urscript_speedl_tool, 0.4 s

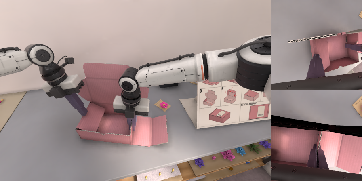R -16 485 318, 0 100 1, 99 0 -14, 3. L -221 410 343, 25 97 -3, 96 -25 -11, 0. Base. Camera 500, 0 65 76, 100 0 0

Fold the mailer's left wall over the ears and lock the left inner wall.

speedl(in_tool([0.000, 0.000, 0.000, 0.00, 0.00, 0.00]), a=5) # right
rq_move(254) # right
speedl(in_tool([0.000, 0.036, 0.017, 0.11, 0.00, 0.00]), a=5) # left
rq_move(254) # left
set_base([0.000, 0.001, 0.002])
